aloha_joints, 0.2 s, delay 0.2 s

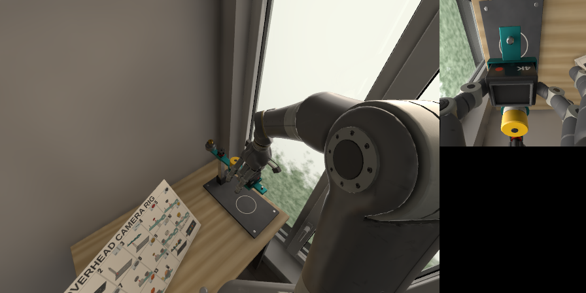R joints 0 8 6 117 -11 56 -140, 531 64 252, 13 8 -99, -62 79 -2, 69, tips 0 -48 176, 30 94 176, 0 44 178, -30 94 176. Torso joints 733. Base. Camera 24 162 831, 76 5 -65, 7 -100 0
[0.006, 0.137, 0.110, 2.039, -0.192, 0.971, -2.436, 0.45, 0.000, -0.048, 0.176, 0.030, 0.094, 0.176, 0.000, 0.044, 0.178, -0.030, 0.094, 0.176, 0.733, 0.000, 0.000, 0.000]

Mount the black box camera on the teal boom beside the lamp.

[0.007, 0.115, 0.111, 2.020, -0.207, 1.019, -2.448, 0.56, 0.000, -0.060, 0.176, 0.030, 0.114, 0.164, 0.000, 0.048, 0.178, -0.030, 0.114, 0.165, 0.733, 0.000, 0.000, 0.000]
